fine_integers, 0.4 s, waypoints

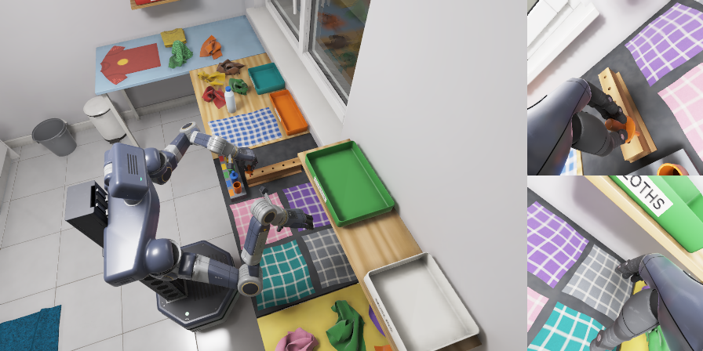R 558 -193 273, 0 0 -100, 100 0 0, 96, tips 15 -12 123, 21 106 124, 4 106 125, -13 107 122, -28 104 102. L 477 189 184, 2 0 -100, -100 0 -2, 7, tips 15 -33 124, 24 -54 126, 7 -58 125, -11 -43 56, -22 -42 51. Base. Camera 361 -652 1338, 12 56 -82, 95 -29 -6
55776,-19306,27270,-22201,-22202,26,9600,1494,-1194,12309,2112,10563,12425,395,10616,12531,-1255,10666,12163,-2815,10435,10224,47702,18938,18393,-22173,22070,-145,741,1549,-3330,12436,2365,-5391,12567,652,-5752,12537,-1053,-4270,5627,-2215,-4201,5131,0,0,0

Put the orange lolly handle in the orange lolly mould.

55786,-19307,27285,-22204,-22205,11,9600,1493,-1193,12310,2112,10562,12425,393,10616,12531,-1256,10666,12164,-2816,10434,10224,40061,17470,18151,-22220,22151,-46,0,1560,-4307,12147,2254,-4924,12367,616,-5157,12260,-1025,-4258,5636,-2162,-4150,5167,10,-9,-3
